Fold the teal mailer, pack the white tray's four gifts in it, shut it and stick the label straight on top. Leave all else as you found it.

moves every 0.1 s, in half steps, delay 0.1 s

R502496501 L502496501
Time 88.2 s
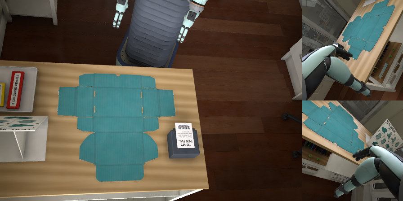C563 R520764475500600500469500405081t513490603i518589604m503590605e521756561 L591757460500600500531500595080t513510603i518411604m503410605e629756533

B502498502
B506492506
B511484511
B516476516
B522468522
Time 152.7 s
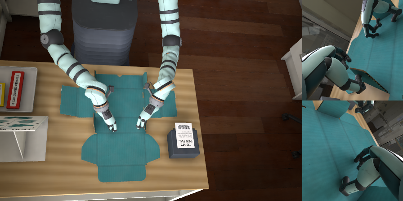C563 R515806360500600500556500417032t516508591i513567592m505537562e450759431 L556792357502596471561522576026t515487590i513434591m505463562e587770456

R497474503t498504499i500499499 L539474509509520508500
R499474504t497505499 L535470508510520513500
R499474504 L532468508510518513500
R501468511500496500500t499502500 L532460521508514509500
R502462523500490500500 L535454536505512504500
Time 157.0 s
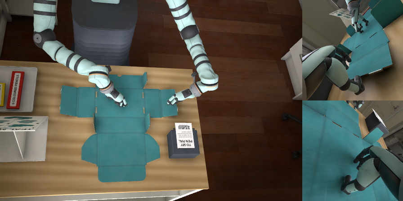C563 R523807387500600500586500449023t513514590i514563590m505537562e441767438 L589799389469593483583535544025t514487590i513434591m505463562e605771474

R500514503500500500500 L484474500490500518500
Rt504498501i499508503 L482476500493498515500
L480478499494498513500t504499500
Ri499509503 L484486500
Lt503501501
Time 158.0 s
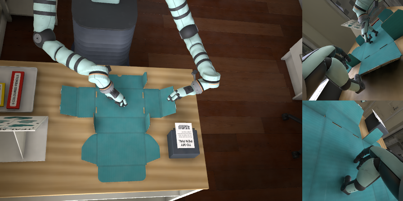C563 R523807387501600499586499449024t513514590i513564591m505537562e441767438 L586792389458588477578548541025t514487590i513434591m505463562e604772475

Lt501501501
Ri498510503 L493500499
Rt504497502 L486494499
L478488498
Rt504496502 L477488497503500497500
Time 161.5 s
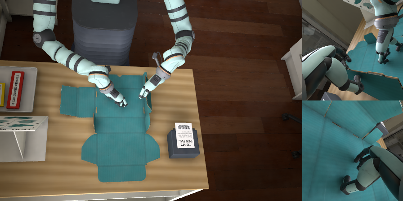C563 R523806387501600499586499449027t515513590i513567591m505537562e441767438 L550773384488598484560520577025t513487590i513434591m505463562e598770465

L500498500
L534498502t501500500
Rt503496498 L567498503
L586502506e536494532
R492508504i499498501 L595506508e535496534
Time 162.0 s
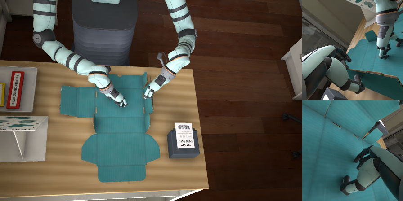C563 R523806387501600499586499449027t515512590i513567591m505537562e441767438 L558773384487598484560521577025t514486590i513434591m505463562e602769466

R492476504 L593498507t500501500
R493440502t501498498 L581482505
R497414500t497501500i500499500 L546458504498500499500
R497410503t496502500i500500499 L512442505
R499410504 L499436504
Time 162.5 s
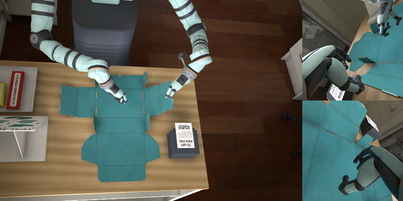C563 R522793387500600499586499449027t516511590i513565592m505537562e439764435 L578768385487598483560521577026t514487590i513434591m505463562e611764473

R499420502 L499442502e511470478
R498452499 L497464500
hold
R497498503
hold
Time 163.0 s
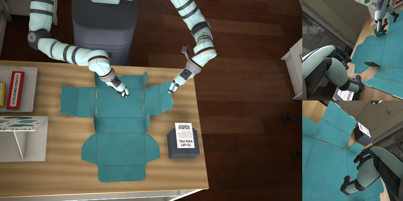C563 R522780387500600500586500449026t513513590i513565592m505537562e439757430 L578758385488598483560521577026t514487590i513434591m505463562e615758469

hold
Lt500501504i500497505m500500504
R499498502 Lt502507510i501489512m499495521
Lt500515513i502482512m498474538
Lt499520509i504484507m498452536
Lt500516503i504492502m498453520
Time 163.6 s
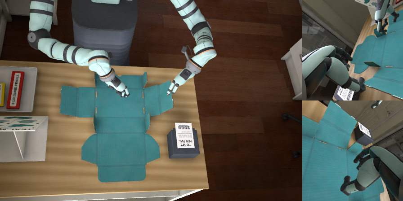C563 R522780387500600500586500449026t513513590i513565592m505537562e439757430 L578759385488598483560521577042t515495600i514421603m504458585e615758469

Lt499508500i503496500m501474504
Lt499503499m501489499
hold
Ri500501500 Lm500497500
Rt500499504i500504505m500500505
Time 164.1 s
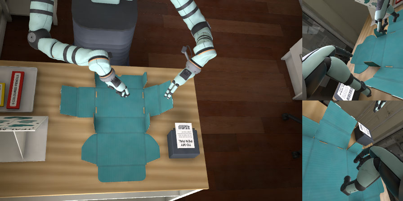C563 R522780387500600500586500449026t513513590i513565592m505537562e439757430 L578759385488598483560521577080t513511603i518411604m503412605e615758469

Rt502492510i501511511m499505521
Rt501484513i502518512m498526538
Rt500480508i504516507m498548535
Rt499486503i504508502m498547520
Rt499493500i503504500m501526504
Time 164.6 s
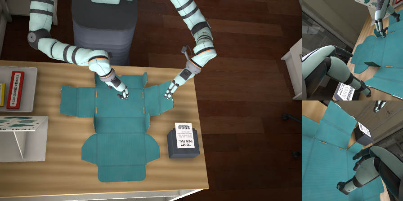C563 R522780387500600500586500449062t514497604i515585605m502560601e439757430 L578759385488598483560521577080t513510603i518411604m503410605e615758469

Rt499497499m501511499
hold
hold
hold
R484498516498492499500t500509501i500496500m500494500 L460508488496512492500t500494501i500504501m500505500
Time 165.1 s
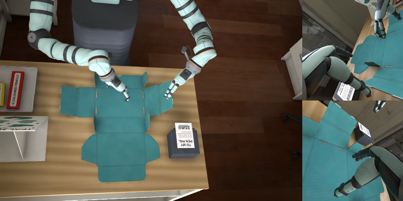C563 R522780387500600500586500449081t513490603i518587605m503589605e439757430 L578759385488598483560521577080t513510603i518411604m503410605e615758469

R473498530496484499500t500515501i500490500m500489500 L424520476494524485500t500489501i500510501m500510500
R468498533494480498500t500516501i500490500m500487500 L411522473494528482500t500488501i500513501m500512500e449510448
R466498535497480497500t500514501i500493499m500487501 L409522475492528481500t500491501i500511500m500512500
R469498534497480497500t500514500i500492499m500488500 L412522474491528482500t500494499i500510500m500512500
R472498534496480499500t500511500i500489500m500488500 L415522474493528484500t500496499i500510500m500512500
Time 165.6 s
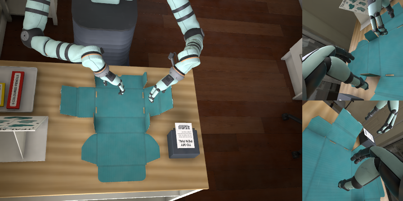C563 R515780394502600496593497463053t513509605i518575606m503573605e428760434 L558765378498598480579514560058t513497606i518426606m503425605e602760456

R471500536496482499500t500504500i500488500m500490500 L412522474491528482500t500492499i500511500m500512500
R469498534496482499500t500503500i500495500m500495500 L411524473491528482500t500490500i500504500m500505500e430502456
R469498534496480499500i500495500m500497500 L410524470490526484500t500490500i500505500m500505500
R471500533496480499500t500509498i500494499m500497499 L409524469489526485500t500497500i500505499
R471500533497480497500t500501500i500498500m500499500e471508523 L410526468489524488500t501486497i500514497m500508498
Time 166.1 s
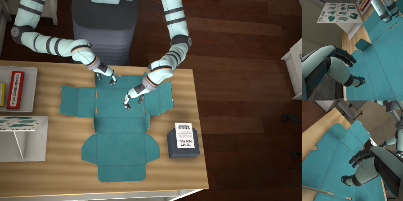C563 R508781402504600491598494479033t513517605i518563605m503562605e420762437 L536772370507596473592504539037t513486605i518436606m503437605e588760446

R471498536497480497500t500509498i500494499m500496499e471508523 L413526467489522488500t500497500i500501500m500501500
R471498536496480499500t500497500i500501500m500500501e471504520 L413526467486522489500t500490498i500504499m500502499
R471500533496482499500m500501500 L413528467486522489500t499503501i500494501m500497501
R471500533496482499500t500495501 L413526467488522490500e428466472
R473500532496482499500 L420524468488520490500e433456471
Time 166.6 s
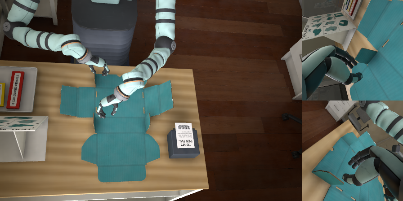C563 R500781411508599488600492498027t513520604i518559605m504560605e411763444 L512780360511592461598495517021t513477604i518444604m503442605e568755438

R485498519498488499500 L453514482491512495500
hold
Lt500501500
L504496501
L502496501500500500500
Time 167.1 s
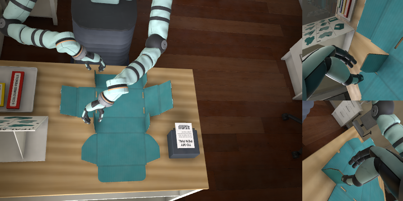C563 R496781415510599487599491507030t513518604i518560605m503561605e407763446 L500784355511589455599491507029t512481605i518439605m503440605e559750434

hold
R500500503t500503500i500498500m500498500 L500500503t500497500i500502500m500503500
R502514504499500502500t500505500i500496500m500496500 L503514503t500495500i500504500m500505500
R503528505m500496500 L505530504t500495500i500504500m500505500
R503534505t500504500i500496500m500496500 L505534504t500495500i500504500m500505500
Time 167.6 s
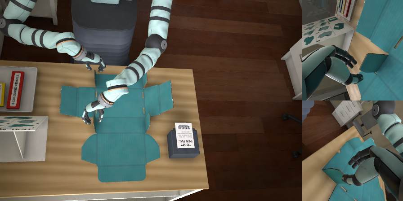C563 R496783415510599487599491507026t513520604i518558605m504559605e407764447 L500786355511589455599491507025t512479605i518441605m503442605e559750434

R502532504t500504500i500496500m500496500 L502532504t500496500i500504500m500505500
R502526501499500502500i500496500m500496500 L502528504t500496500i500504500m500505500
R502520501t500503500i500496500m500496500 L502520504t500495500i500505500m500505500
R500512503t500504500i500496500m500496500 L503510503t500495500i500505500m500505500
R500504503i500496500m500496500 L502504501t500495500i500505500m500506500
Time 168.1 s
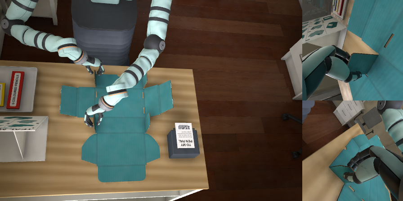C563 R496792416509599486599492507014t513526604i518552605m504553605e408768451 L501795355511589455599491507011t513473605i518448605m503450605e557753436

Rt499504500i500496500m500496500 L500500503t500495500i500505500m500506500
R502498501t499504500i500496500m500495500 Lt500495500i500505500m500505500
Rt500504500i500496500m500495500 Lt500498500i500505500m500501499
Rt500504500i500495500m500495500 Lt501494498i500504499m500503498
Rt500504500i500495500m500496500 Lt502483493i499509495m501507496
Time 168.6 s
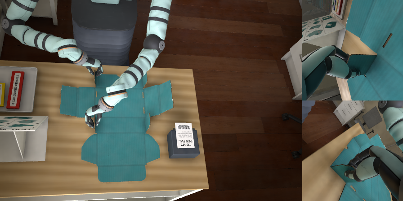C563 R496793416509599486599492507002t513531604i518546605m504546605e408769451 L501796355511589455599491507001t513468605i518455606m503455606e557753436

Rt501506498i500497499m500499499 Lt503474487i499515492m501511495
Rt502517493i499491495m500496497 Lt504472485i498517491m501512494
Rt503526486i499485491m501492495
Rt504527486i499483491m501491495 L502494504
R503496503i499482491m500490495 L505494504
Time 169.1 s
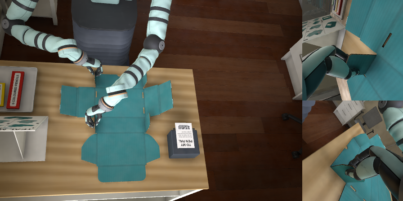C563 R496793416509599486599492507000t513534604i517544605m504545605e408769451 L501796355511589455599491507000t513466604i518456605m503456606e557753436

hold
hold
hold
R502496494 L501494511502500501500
R503494487500500503500 L502492517503500503500
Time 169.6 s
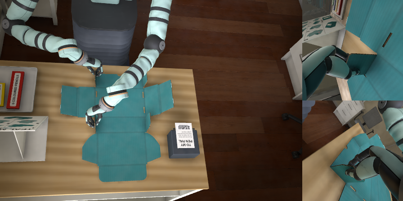C563 R496793416509599486599492507000t513534604i518543605m501544605e408769451 L501795355511589455599491507000t513466604i519456605m503456606e558753436

R504490483 L502488520505500504500
R505488478499500504500 L501486524506500505500
R506488471499500507500t502526486e519490474 L503484528508500506500
R506486464498502509500 L502482533509500508500
R507488459498502509500 L502482535511500509500
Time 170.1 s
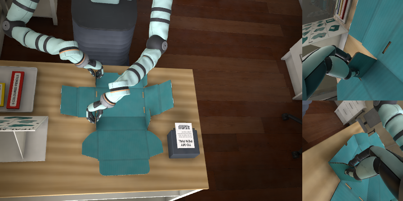C563 R497790411506599487600495508000t515534604i518543605m501544605e411766446 L501792360508591459600495507000t511466604i519456605m503456605e561756438

R508492455496500507500t500526486m503489494 L502484538511500509500
R507498454496500505500 L499488538511500506500
R503504456 L499492536510500503500
R502510457 L497494532507500501500
R502514460 L496496527507502501500t507473485
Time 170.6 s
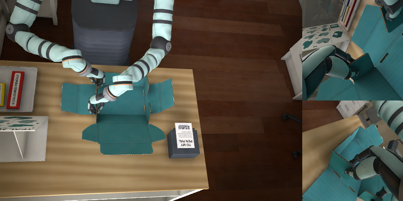C563 R499789399501599487600500508000t515534604i518544605m501543605e416762439 L501790368502594466600500508000t511466604i519456605m503456605e566760440

R501518464t498526486m503490494 L497500526507502501500
R501518470 L500504526507500501500
R501506486 L500508526508500499500
R500492503 L498510524
R499482517 L498510524507500501500t508472485
